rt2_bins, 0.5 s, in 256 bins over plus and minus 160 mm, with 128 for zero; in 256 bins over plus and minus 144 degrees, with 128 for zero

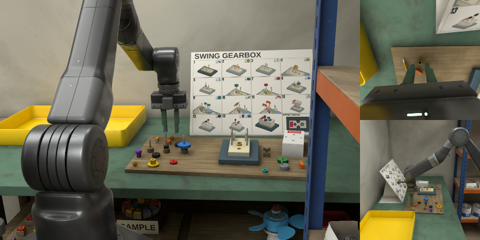R 614 241 53, 0 0 -100, 53 -85 0, 26. Base. Camera -322 -582 467, 73 61 -30, 63 -77 -4

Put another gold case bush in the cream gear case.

0 128 127 115 128 128 128 196 128 128 128
